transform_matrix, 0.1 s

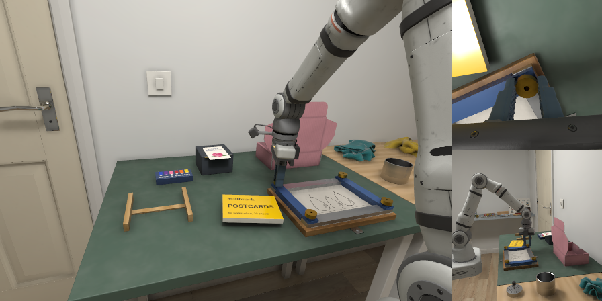R 508 -90 55, 0 0 -100, 87 -49 0, 25. Camera 28 327 376, 84 -41 -35, -43 -90 4
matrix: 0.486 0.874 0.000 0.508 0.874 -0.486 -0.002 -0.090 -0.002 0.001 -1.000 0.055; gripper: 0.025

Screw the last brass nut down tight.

matrix: 0.628 0.778 0.011 0.507 0.778 -0.628 -0.007 -0.091 0.001 0.013 -1.000 0.056; gripper: 0.016
